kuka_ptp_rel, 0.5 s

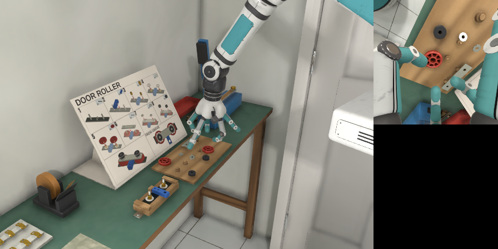R joints -13 52 95 1 29 17, 619 135 62, 7 2 -100, 100 -7 7, 51, tips 0 -34 135, 113 -36 129, 20 27 135, -20 27 134, -112 -36 130. Torso joints 770. Camera -153 959 665, 65 -61 -44, -68 -73 1

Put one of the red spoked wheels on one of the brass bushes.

PTP_REL {A1 0.46, A2 2.87, A3 -3.10, A4 0.50, A5 2.44, A6 0.66}
GRIP(51.8)
